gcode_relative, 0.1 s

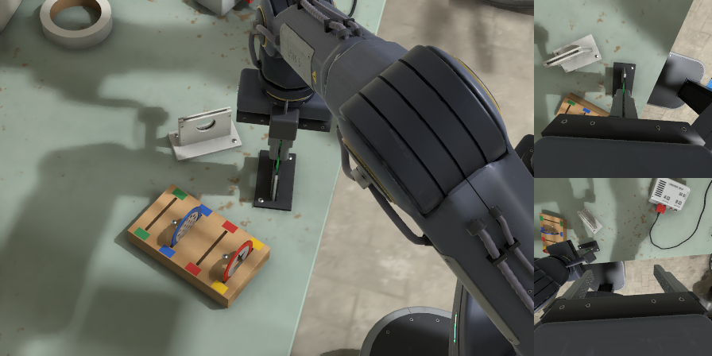R 443 -256 283, 0 0 -100, 0 -100 0, 110. L 438 -95 74, 0 0 -100, -98 -18 0, 1. Camera 349 499 884, 9 -56 -83, -96 -26 7

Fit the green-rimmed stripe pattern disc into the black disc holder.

T1 G91 G1 X0.4 Y-0.1 Z-0.1
T2 G91 G1 X0.0 Y0.0 Z0.0 A0.0 B0.0 C0.0 S24.3
